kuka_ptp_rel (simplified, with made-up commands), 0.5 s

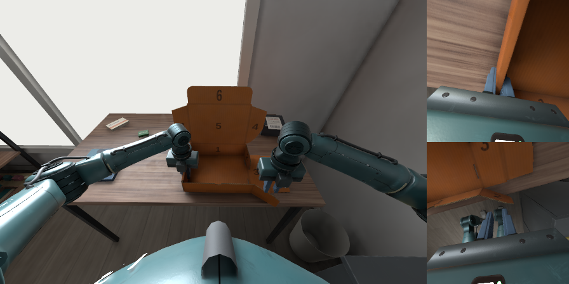R joints 57 46 -64 121 71 -102 70, 373 -173 119, 0 -1 -100, -2 -100 1, 20. L joints 58 28 -72 88 63 -92 54, 476 124 33, -2 1 -100, -1 -100 -1, 9. Torso joints 312. Base. Camera 112 2 547, 74 2 -67, 3 -100 0

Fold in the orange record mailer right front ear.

R: PTP_REL {A1 -3.83, A2 0.45, A3 -2.38, A4 -0.85, A5 -4.82, A6 3.93, A7 -1.46}
R: GRIP(14.6)
L: GRIP(0.0)
